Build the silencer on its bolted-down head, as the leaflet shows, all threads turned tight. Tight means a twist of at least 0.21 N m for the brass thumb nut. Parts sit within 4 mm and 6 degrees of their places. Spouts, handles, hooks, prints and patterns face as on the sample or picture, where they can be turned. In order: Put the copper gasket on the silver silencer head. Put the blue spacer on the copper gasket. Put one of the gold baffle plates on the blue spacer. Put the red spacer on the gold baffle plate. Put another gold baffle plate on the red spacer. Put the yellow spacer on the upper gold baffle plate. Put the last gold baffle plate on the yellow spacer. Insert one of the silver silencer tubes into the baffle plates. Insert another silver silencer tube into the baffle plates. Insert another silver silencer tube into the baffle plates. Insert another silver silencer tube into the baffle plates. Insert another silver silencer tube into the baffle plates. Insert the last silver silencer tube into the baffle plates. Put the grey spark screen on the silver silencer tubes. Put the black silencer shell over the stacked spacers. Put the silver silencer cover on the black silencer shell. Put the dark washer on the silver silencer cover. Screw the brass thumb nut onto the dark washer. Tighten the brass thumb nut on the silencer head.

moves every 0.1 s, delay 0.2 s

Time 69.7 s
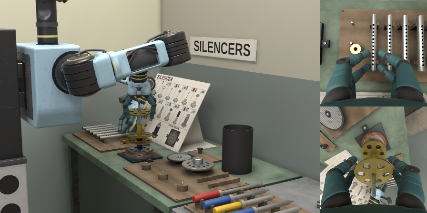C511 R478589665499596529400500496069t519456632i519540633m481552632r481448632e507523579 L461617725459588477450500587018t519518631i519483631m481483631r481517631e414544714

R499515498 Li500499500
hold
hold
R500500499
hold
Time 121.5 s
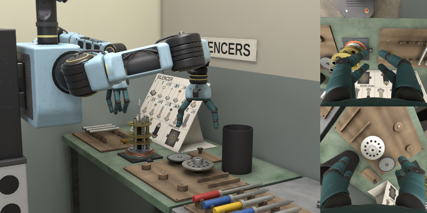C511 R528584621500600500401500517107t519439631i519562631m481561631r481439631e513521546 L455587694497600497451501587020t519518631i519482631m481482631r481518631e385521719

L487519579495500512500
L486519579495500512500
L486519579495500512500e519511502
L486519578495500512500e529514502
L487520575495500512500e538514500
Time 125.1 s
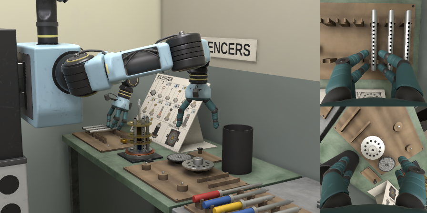C511 R528584621500600500401500517107t519439631i519562631m481561631r481439631e513521546 L446617751467593481451500587015t519516631i519484631m481484631r481515631e406539718

Lt500496500i500505500r500495500
Lt500496500i500505500m500499500r500499500
Lt500496501i500506500m500499500r500500499
Lt500496500i500506499
Lt500495500i500505500
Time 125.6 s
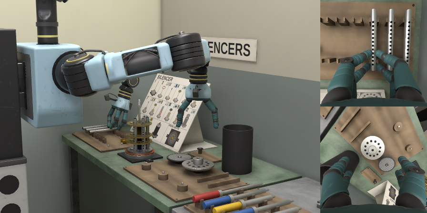C511 R528584621500600500401500517107t519439631i519562631m481561631r481439631e513521546 L446617751467593482451500587003t519510631i519491631m481485631r481514632e406539717

Lt500498499i500502499m500504499r500496499
Lt500496498i500506497m500509497r500491497
Lt500498498i500504497m500506498r500494498
Li500504498
hold
L499498499
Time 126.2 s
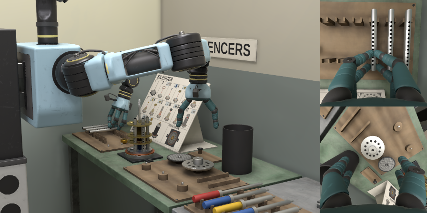C511 R528584621500600500401500517107t519439631i519562631m481561631r481439631e513521546 L446617751467593481451500587000t519507631i519495630m481487631r481513631e406539717

L499496498
L498492498501500499500
L496487497
Re500500502 L493479495501500498500e483485504
L489471493502499497500e476480506
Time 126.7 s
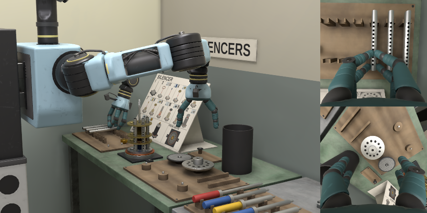C511 R528584621500600500401500517107t519439631i519562631m481561631r481439631e513521546 L446616751468593482451500587000t519508630i519495630m481487631r481513631e405538718

L483462490502499496500
L478457486502500495500
L472456483503500495500
L468458480503500495500
L466464480503500495500
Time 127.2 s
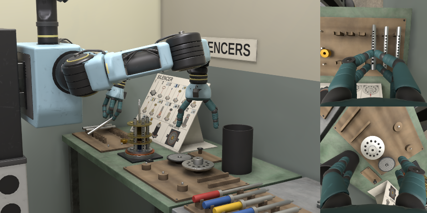C511 R528584621500600500401500517107t519439631i519562631m481561631r481439631e513521546 L439601747473595485451500587000t519508630i519495630m481487631r481513631e388530720

L467471481502500495500
L472480484
L478486487501500498500
L484492490
L489494493501500499500
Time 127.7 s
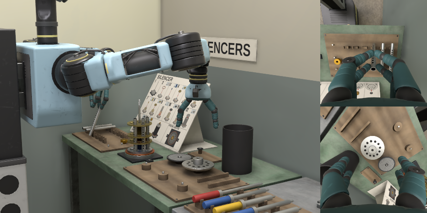C511 R528584621500600500401500517107t519439631i519562631m481561631r481439631e513521546 L427590740480597489451500587000t519508630i519495630m481487631r481513631e367532717

L492495494
L494494495500500499500
L495490495
L497485493500502499500
L502477489501506499500
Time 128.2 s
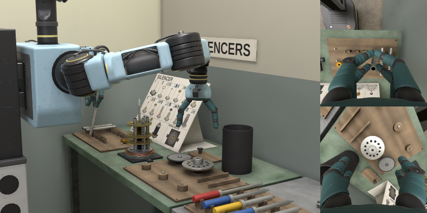C511 R528584621500600500401500517107t519439631i519562631m481561631r481439631e513521546 L424588738481598490451500587000t519508630i519495630m481487631r481513631e362534716

L508471484501511499500
L516467476501518498500
L525466469500525498500
L534468460500533497500
L540471454500539497500e531474506
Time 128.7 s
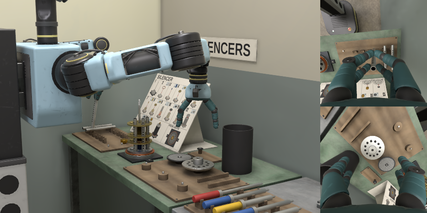C511 R528584621500600500401500517107t519439631i519562631m481561631r481439631e513521546 L428577731482598494467500594000t519508630i519495630m481487631r481513631e364532716

L545474449500543496500
L547476447499545496500
L548477446499546496500
L550478446498546496500
L551478446497546496500e552472494
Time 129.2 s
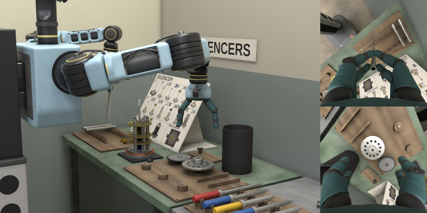C511 R528584621500600500401500517107t519439631i519562631m481561631r481439631e513521546 L446566712486599504526499597000t519508630i519495630m481487631r481513631e378521718

L552478446497546496500e554474490
L552478446497545496500e554475486
L551478447496544497500e555479482
L547480451496540497500e550483481
L542483457496535497500
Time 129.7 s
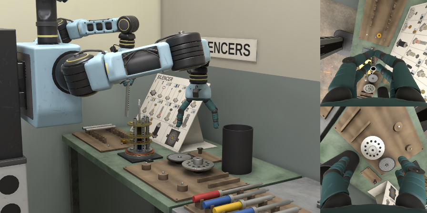C511 R528584621500600500401500517107t519439631i519562631m481561631r481439631e513521546 L467557691494600508579500562000t519508630i519495630m481487631r481513631e400510714

L533487466497527498500
L524490475498520498500
L514494485499512499500
L507496491499507499500
hold
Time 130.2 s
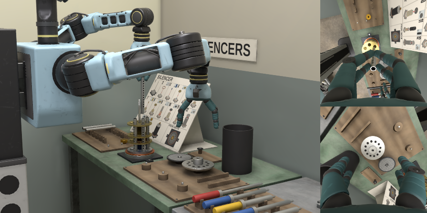C511 R528584621500600500401500517107t519439631i519562631m481561631r481439631e513521546 L481552677498600506596500528000t519508630i519495630m481487631r481513631e414507708

hold
hold
hold
hold
hold
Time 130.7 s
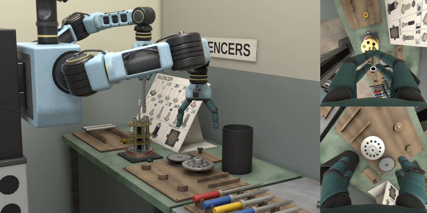C511 R528584621500600500401500517107t519439631i519562631m481561631r481439631e513521546 L482552676499600505597500525000t519508630i519495630m481487631r481513631e415507707

L499500501i500503498
hold
hold
Li500503499
hold
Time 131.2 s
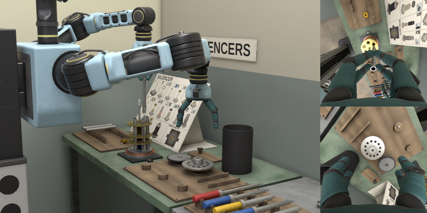C511 R528584621500600500401500517107t519439631i519562631m481561631r481439631e513521546 L482552677499600505597500525000t519508630i519494630m481487631r481513631e414507707

hold
hold
hold
L498505500
L498512501
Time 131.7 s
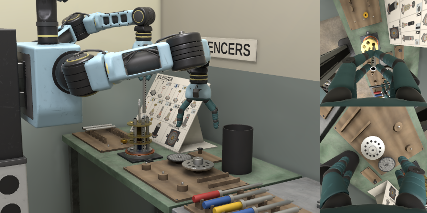C511 R528584621500600500401500517107t519439631i519562631m481561631r481439631e513521546 L482552677499600505597500525000t519507630i519494630m481487631r481513631e414507707

L498518502
L498519503
L497516503
L497512503e498503502
L498507501
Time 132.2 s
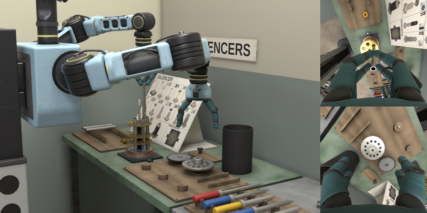C511 R528584621500600500401500517107t519439631i519562631m481561631r481439631e513521546 L482558678498600505597500526000t519507630i519494630m481487631r481513631e414510709

L499504498
L500501497
L500501496
L499502498
L498505500
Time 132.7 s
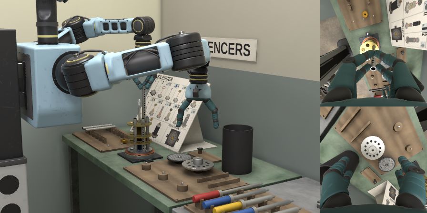C511 R528584621500600500401500517107t519439631i519562631m481561631r481439631e513521546 L481560677498600505597500526000t519507630i519494630m481487631r481513631e414510709

L498508503
L498510504
L498509504
L498506503
L498503501
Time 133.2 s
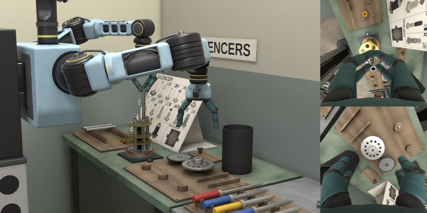C511 R528584621500600500401500517107t519439631i519562631m481561631r481439631e513521546 L481564678499600505597500525000t519507630i519494630m481487631r481513631e413512710

hold
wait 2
L499500501
L499501503
L498506506
L497511508
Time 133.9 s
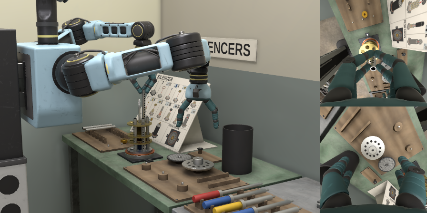C511 R528584621500600500401500517107t519439631i519562631m481561631r481439631e513521546 L481565679499600505597500525000t519507630i519494630m481487631r481513631e413512710

L497520506498500499500
L498527503496500499500
L499535501491500497500e494517508
L499539499487500496500
L499539500484500495500
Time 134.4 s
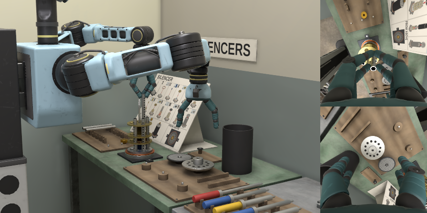C511 R528584621500600500401500517107t519439631i519562631m481561631r481439631e513521546 L481572681499600502597500526000t519507630i519494630m481487631r481513631e411517713

L498537500484500496500
L499532501488500497500
L499526500
L499517500
L499510499499500499500
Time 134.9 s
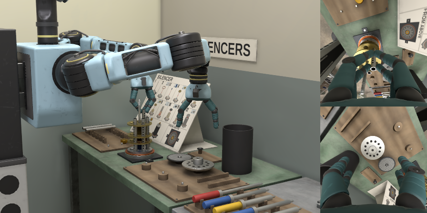C511 R528584621500600500401500517107t519439631i519562631m481561631r481439631e513521546 L481588681504598482597500525000t519507630i519494630m481487631r481513631e407526717

hold
hold
hold
L499499500
hold
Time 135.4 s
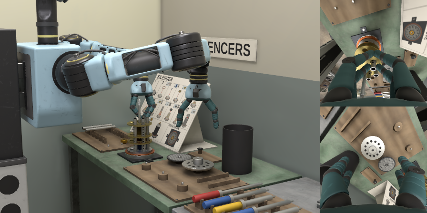C511 R528584621500600500401500517107t519439631i519562631m481561631r481439631e513521546 L481591681505598481597500525000t519507630i519494630m481487631r481513631e406527717

hold
Lt500499500i500502499r500496499
Lt500504500i500497500m500501499r500500499
Lt500509501i500490501m500497500r500504500
Lt500510501i500488501m500496500r500505500
Lm500495500r500505500
Lt500503500m500497500r500503500
Lr500501500
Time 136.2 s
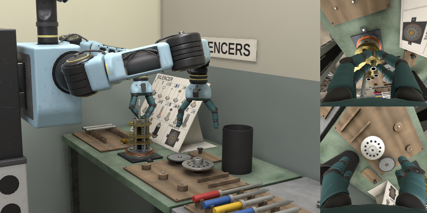C511 R528584621500600500401500517107t519439631i519562631m481561631r481439631e513521546 L481591681505598481597500525015t519516631i519485631m481484631r481516631e406527717

hold
L499498499
L499495500
L498488504
L496478511
L492472521500497501500e487491502
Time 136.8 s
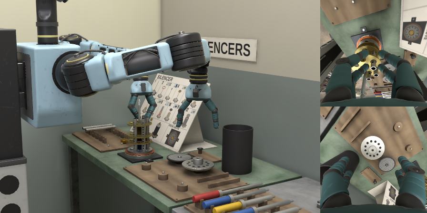C511 R528584621500600500401500517107t519439631i519562631m481561631r481439631e513521546 L481590681505598481597500525020t519518631i519482631m481482631r481518631e406527717

L487473533500493503500e482491503
L481483545500484507500e481493503
L475496554500473511500
L470509560500462516500
L466516564501455518500
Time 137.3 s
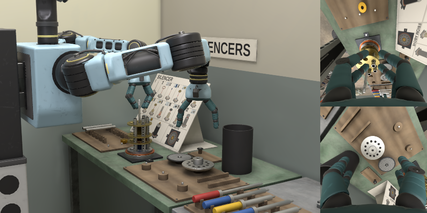C511 R528584621500600500401500517107t519439631i519562631m481561631r481439631e513521546 L475581696502598481592506539020t519518631i519482631m481482631r481518631e398524718

L464520565503452520500
L464521566505451520500e493507502
L464522566506451521500e499505501
L464522566508451521500e504504500
L463522566510451521500e509506500
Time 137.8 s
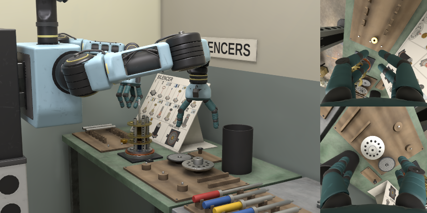C511 R528584621500600500401500517107t519439631i519562631m481561631r481439631e513521546 L461589722488597481545523587020t519518631i519482631m481482631r481518631e392527720

L463522566512452521500e515507499
L464522564513453520500e522509499
L466523561513456519500e530511497
L471525551512463516500e531517496
L479527537510473512500e529520495
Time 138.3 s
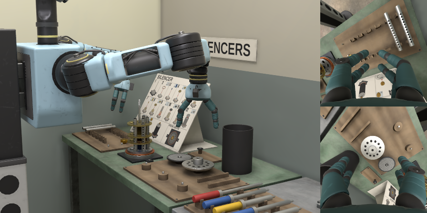C511 R528584621500600500401500517107t519439631i519562631m481561631r481439631e513521546 L447598749474594480474513596020t519518631i519482631m481482631r481518631e398530719

L487524522507484508500
L494518510
L497511503
hold
hold
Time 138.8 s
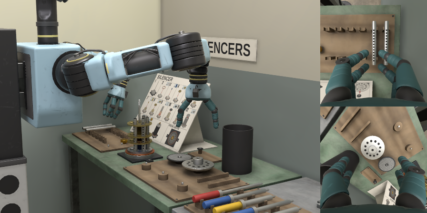C511 R528584621500600500401500517107t519439631i519562631m481561631r481439631e513521546 L441606760468593481451501587020t519518631i519482631m481482631r481518631e406536718

L500499498501500500500
hold
hold
L499501498t500501500
L499504498
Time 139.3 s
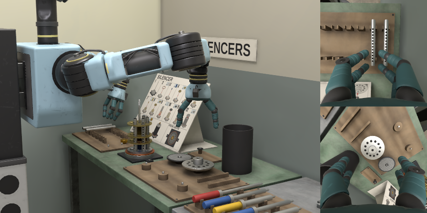C511 R528584621500600500401500517107t519439631i519562631m481561631r481439631e513521546 L441607760467593482451500587020t519518631i519482631m481482631r481518631e406536718

L499511498
L500518498
L500522498
L500522498
L499516498
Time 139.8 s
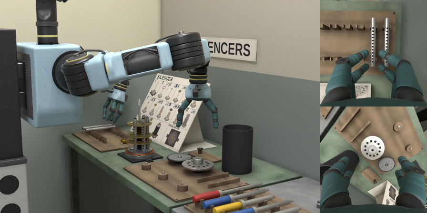C511 R528584621500600500401500517107t519439631i519562631m481561631r481439631e513521546 L441611760467593481451500587021t519519631i519482631m481482631r481518631e407539717

hold
L499503498
hold
hold
hold
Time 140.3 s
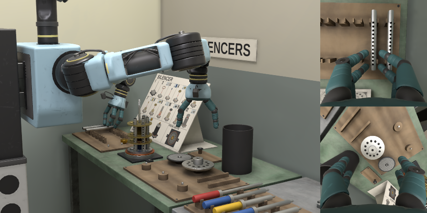C511 R528584621500600500401500517107t519439631i519562631m481561631r481439631e513521546 L441617760467593482451500587021t519519631i519482631m481482631r481518631e408542717

hold
hold
hold
L500498498
L500498497
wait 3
L499500498t500495500i500506500m500505500r500495500
hold
Lt500495500i500506500m500505500
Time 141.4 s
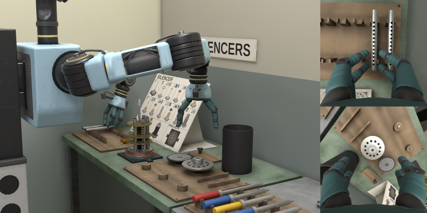C511 R528584621500600500401500517107t519439631i519562631m481561631r481439631e513521546 L441617759467593482451500587021t519519631i519482631m481482631r481518631e408542717

Lt500495500i500506500m500505500r500495500
Lt500495500i500506500m500505500r500501500
Lt500495500i500506500m500501500r500501500
Lt500495500i500506500
Lt500495500
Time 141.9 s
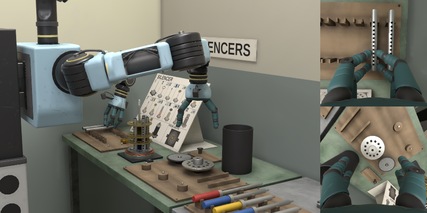C511 R528584621500600500401500517107t519439631i519562631m481561631r481439631e513521546 L441617759467593482451500587002t519510631i519492632m481488632r481516632e408542717

Lt500498499i500504498m500506498r500495498
Lt500496497i500508495m500511496r500490496
L499499499t500498498i500505497m500507498r500494498
Li500504498
Lt500498499
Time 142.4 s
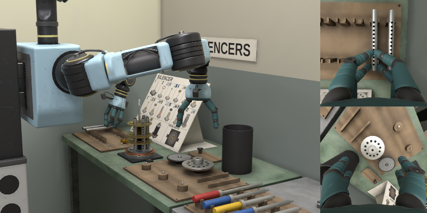C511 R528584621500600500401500517107t519439631i519562631m481561631r481439631e513521546 L441617759467593482451500587000t519507631i519495631m481489631r481515631e408542717

hold
L499498498
L498497498
L497492497
L496487496501500499500t500498499i500503498
L493478495501500498500
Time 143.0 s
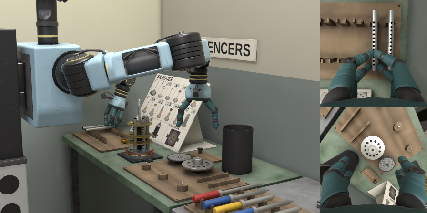C511 R528584621500600500401500517107t519439631i519562631m481561631r481439631e513521546 L441616759467593482451500587000t519508630i519495631m481489631r481515631e407541717

Re500500502 L489469493502500497500e469477508
L482461489502500496500e456473507
L477456485502500495500
L470456482502500495500
L467458480502500495500
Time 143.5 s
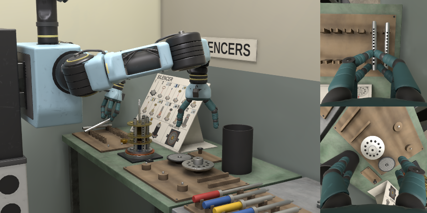C511 R528584621500600500401500517107t519439631i519562631m481561631r481439631e513521546 L436604757471595485451499587000t519507630i519494630m481489631r481515631e392532720

L466465479502500496500
L468472480502499496500
L473480483501499497500
L479486487501500498500
L485491490500500499500
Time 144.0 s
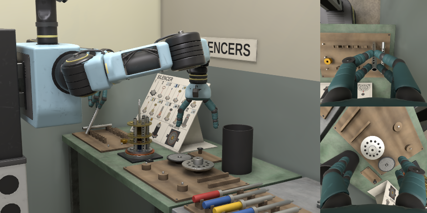C511 R528584621500600500401500517107t519439631i519562631m481561631r481439631e513521546 L423590749479597488451500587000t519507630i519494630m481489631r481515631e369532718

L489495493500500499500
L492495495
L493494495
L495489494
L498483492501501499500
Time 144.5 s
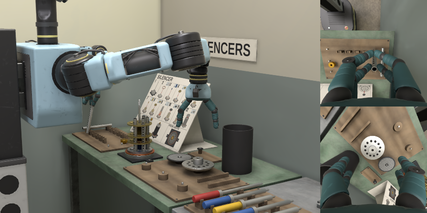C511 R528584621500600500401500517107t519439631i519562631m481561631r481439631e513521546 L419588747480597489451500587000t519507630i519494630m481489631r481515631e362534716

L504475487501503499500
L511469481501506499500
L519466471501509499500
L528466461501512498500
L536469452501515497500
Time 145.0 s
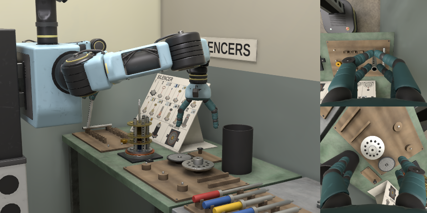C511 R528584621500600500401500517107t519439631i519562631m481561631r481439631e513521546 L421579741481598491455499590000t519507630i519494630m481489631r481515631e362534716

L541473446500517497500t500499500e525480506
L544475442500518496500e531476506
L546477440500518496500e536473505
L546477439500519496500t500498499e540472503
L547478439500519496500e545470500
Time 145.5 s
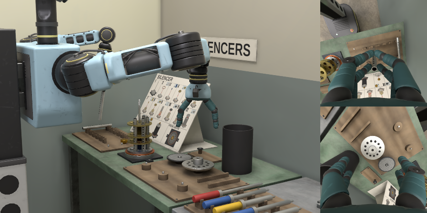C511 R528584621500600500401500517107t519439631i519562631m481561631r481439631e513521546 L438568720483599497477499597000t519508631i519494630m481489631r481515631e371526718

L547478439499519496500e549470497
L548478439499519496500e552470493
L547479440499519495500e553472489
L546479441499518495500e553475485
L542481446498517496500e549479483
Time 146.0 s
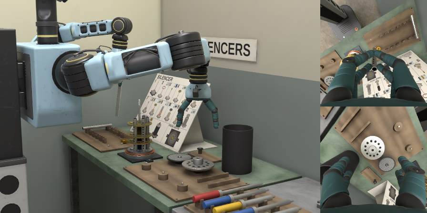C511 R528584621500600500401500517107t519439631i519562631m481561631r481439631e513521546 L457559696488599502504499600000t519508630i519494630m481489631r481515631e391514716

L537483452498515496500i500504499e544483482
L529487463498512497500e534487485
L521491473499508497500
L513494483499505498500
hold
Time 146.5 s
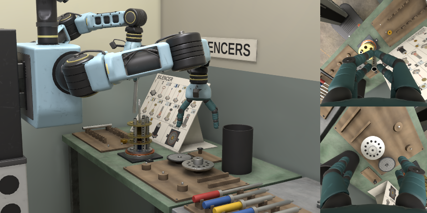C511 R528584621500600500401500517107t519439631i519562631m481561631r481439631e513521546 L473552678493600502525500597000t519508630i519495631m481489631r481515631e407506710

L502498496
L500499498i500503498
hold
hold
hold
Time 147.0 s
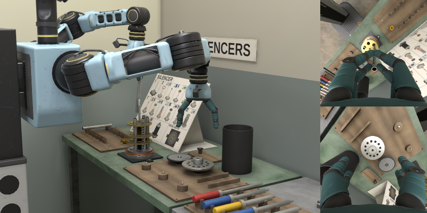C511 R528584621500600500401500517107t519439631i519562631m481561631r481439631e513521546 L474552676493600502526500597000t519508630i519495630m481489631r481515631e409506709

hold
hold
L499500501i500504499
hold
hold
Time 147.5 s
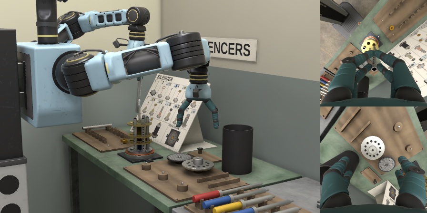C511 R528584621500600500401500517107t519439631i519562631m481561631r481439631e513521546 L474552676494600502526500597000t519508630i519495630m481489631r481515631e409506709

hold
hold
hold
Li500503498
hold
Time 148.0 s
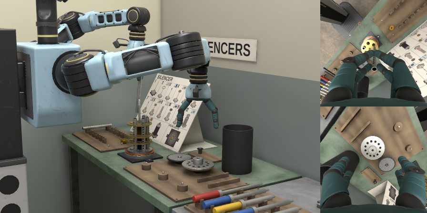C511 R528584621500600500401500517107t519439631i519562631m481561631r481439631e513521546 L474552676493600502526500597000t519508630i519495631m481489631r481515631e409506709

hold
L498500499
L498501499500500501500
L498502499
L497502499501500502500
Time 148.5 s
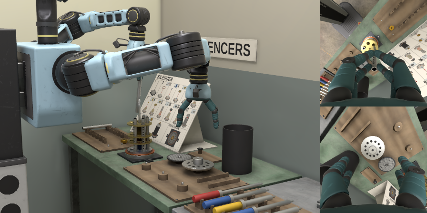C511 R528584621500600500401500517107t519439631i519562631m481561631r481439631e513521546 L474552676493600502526500597000t519508630i519495630m481489631r481515631e409506709

L497502499501500502500i500504499
L497502498501500502500
hold
L499501499500500501500
hold
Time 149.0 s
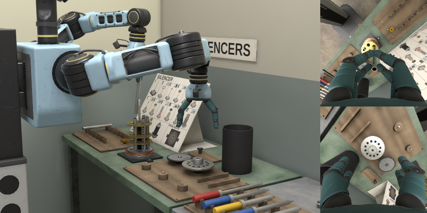C511 R528584621500600500401500517107t519439631i519562631m481561631r481439631e513521546 L473553676491600503526500597000t519508630i519495631m481489631r481515631e410506709

hold
Li500503498
hold
hold
hold
